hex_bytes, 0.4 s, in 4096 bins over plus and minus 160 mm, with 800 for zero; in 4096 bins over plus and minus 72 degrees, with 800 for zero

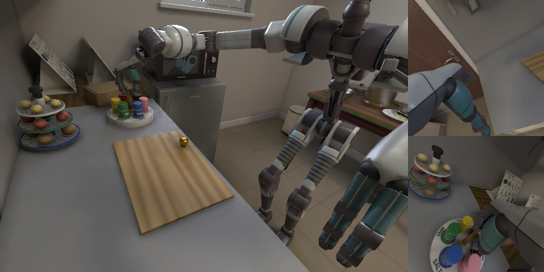R -317 351 900, 0 100 1, -97 0 23, 21, tips 21 37 153, 30 78 154, 6 78 155. L 247 232 186, 0 100 0, 79 0 62, 119, tips 22 14 152, 30 -130 154, 6 -130 154. Base. Camera 1311, 5 53 85, 100 -10 0

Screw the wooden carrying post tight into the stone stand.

7FD7ED7FE7FD8003DECCD80080080080080C80180080D7FA800800800800800800000800800800800800800800800800800800800
